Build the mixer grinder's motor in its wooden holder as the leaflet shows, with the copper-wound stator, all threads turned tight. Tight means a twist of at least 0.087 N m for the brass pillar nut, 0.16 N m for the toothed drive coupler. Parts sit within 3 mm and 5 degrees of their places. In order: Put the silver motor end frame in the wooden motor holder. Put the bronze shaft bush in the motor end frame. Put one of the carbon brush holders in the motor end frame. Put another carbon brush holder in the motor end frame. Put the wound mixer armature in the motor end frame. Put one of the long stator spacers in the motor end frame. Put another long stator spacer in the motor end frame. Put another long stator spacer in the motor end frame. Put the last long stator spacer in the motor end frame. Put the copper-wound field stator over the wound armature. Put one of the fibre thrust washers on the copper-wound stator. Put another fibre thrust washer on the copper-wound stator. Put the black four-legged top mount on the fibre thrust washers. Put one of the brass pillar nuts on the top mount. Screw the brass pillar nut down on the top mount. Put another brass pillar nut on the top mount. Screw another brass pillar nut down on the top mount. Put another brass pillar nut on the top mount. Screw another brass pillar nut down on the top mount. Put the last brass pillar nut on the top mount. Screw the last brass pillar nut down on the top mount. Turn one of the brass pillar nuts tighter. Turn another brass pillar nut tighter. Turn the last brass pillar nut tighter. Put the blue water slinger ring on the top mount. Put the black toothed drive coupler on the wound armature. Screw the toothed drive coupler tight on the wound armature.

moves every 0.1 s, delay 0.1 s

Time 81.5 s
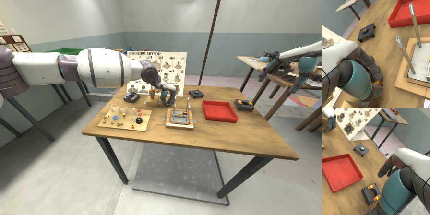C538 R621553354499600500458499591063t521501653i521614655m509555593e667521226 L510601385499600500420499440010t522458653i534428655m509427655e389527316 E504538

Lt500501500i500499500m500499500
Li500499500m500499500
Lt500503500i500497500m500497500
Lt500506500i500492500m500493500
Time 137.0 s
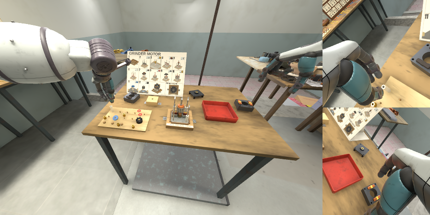C538 R621553354499600500458499591063t521501653i521614655m509555593e667522226 L429582368500600500579500438020t521463653i533422654m509422654e356515286 E504538

L499510500e500503501
hold
hold
hold
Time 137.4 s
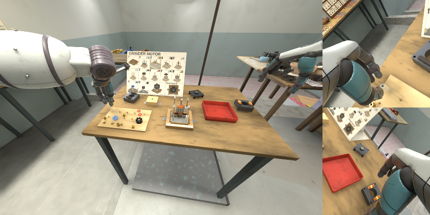C538 R621553354499600500458499591063t521501653i521614655m509555593e667522226 L429585368500600500579500439020t521463653i533422654m509422654e356516286 E504538

L501505501
L501510502
L501515502
L501517502
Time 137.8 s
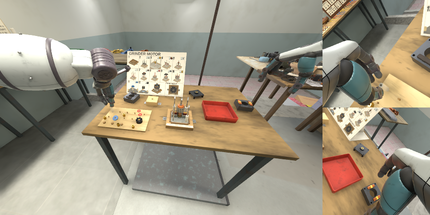C538 R621553354499600500458499591063t521501653i521614655m509555593e667522226 L429588369500600500579500439020t521463653i533422654m509422654e356518287 E504538

L501515501
L500510500
L500505500
hold
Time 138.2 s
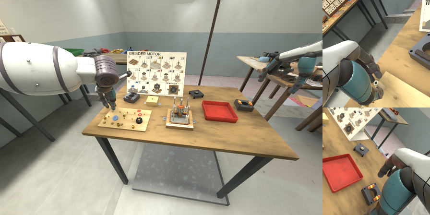C538 R621553354499600500458499591063t521501653i521614655m509555593e667522226 L429593369500600500579500439020t521463653i533422654m509422654e356520288 E504538

L500500500
Lt500499500m500501500
Lt500495500i500504500m500504500
hold
Li500504500m500504500
Lt500497500i500504500m500504500
